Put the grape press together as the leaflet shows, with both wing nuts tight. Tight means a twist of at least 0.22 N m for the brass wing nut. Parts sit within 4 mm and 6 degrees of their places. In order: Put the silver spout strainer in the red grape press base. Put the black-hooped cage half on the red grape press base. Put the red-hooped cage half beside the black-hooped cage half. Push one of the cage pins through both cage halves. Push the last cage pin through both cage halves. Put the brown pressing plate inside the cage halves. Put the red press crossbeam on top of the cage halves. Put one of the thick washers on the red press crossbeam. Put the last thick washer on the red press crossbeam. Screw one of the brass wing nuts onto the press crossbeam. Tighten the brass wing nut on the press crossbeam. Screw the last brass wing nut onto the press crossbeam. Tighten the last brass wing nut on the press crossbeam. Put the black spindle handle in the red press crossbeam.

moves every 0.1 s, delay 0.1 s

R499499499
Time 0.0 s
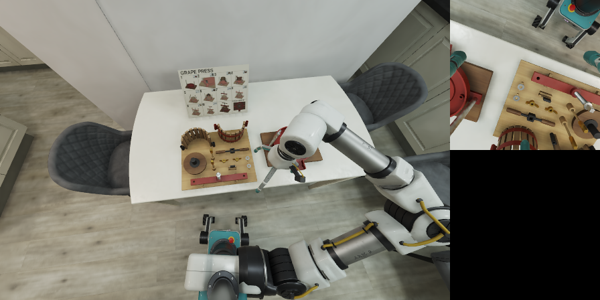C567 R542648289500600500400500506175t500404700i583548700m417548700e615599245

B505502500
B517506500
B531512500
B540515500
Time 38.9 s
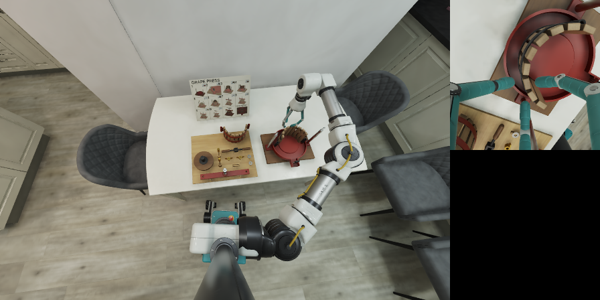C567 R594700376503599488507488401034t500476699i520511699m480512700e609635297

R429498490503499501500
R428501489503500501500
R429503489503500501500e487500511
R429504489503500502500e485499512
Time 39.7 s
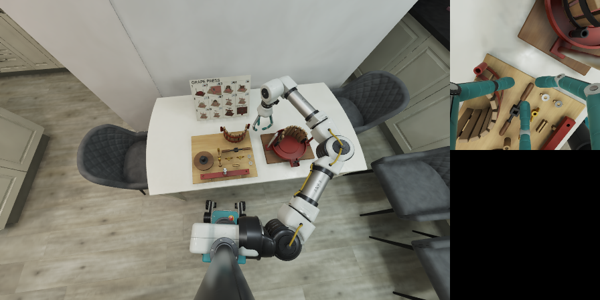C567 R549701372502600495509495401034t500476699i520511699m480512700e602633303

R431510489503499501500
R435512490503499502500
R442513491
R456513493502500501500
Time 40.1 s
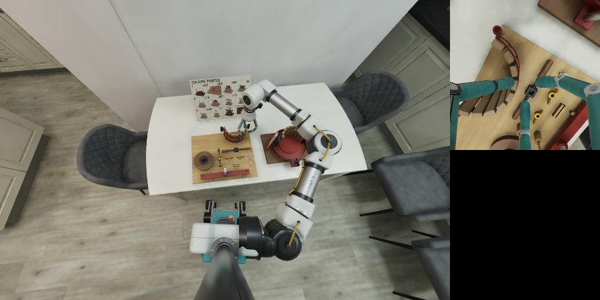C567 R528705369501600498510498401034t500476699i520511699m480512700e593634309

R471512495
R484509497
hold
hold
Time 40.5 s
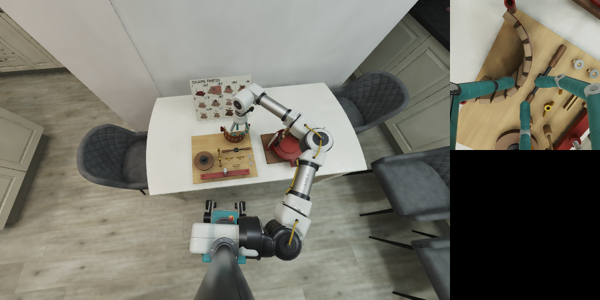C567 R520709369501600499510499401034t500476699i520511699m480512700e588636312

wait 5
R500499500
hold
hold
R499499499
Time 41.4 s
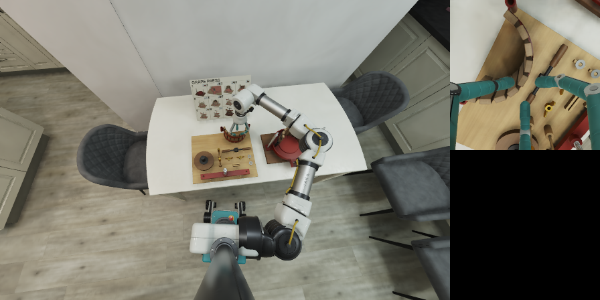C567 R519710369500600500510499401034t500476699i520511699m480512700e588636312

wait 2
R498505499e500500500
R498511499
R498520499
R499526499
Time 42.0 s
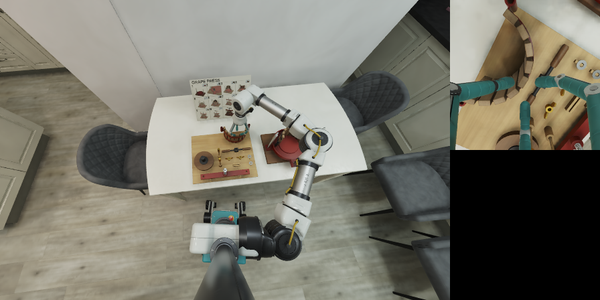C567 R519712369500600500510500401034t500476699i520511699m480512700e588636312

R499526499
R499522499
R499514499501500500500
hold
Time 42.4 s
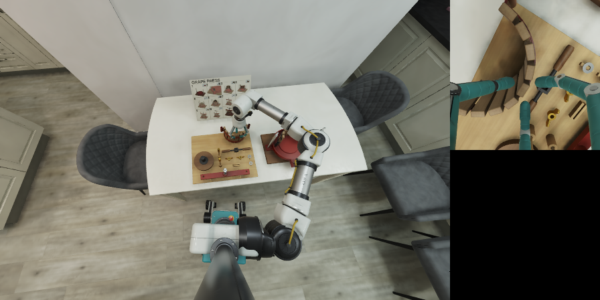C567 R519720368500600499510499401034t500476699i520511699m480512700e588639313

hold
hold
hold
Rt500503500i498499500m503498500
Rt500508500i493496500m507496500
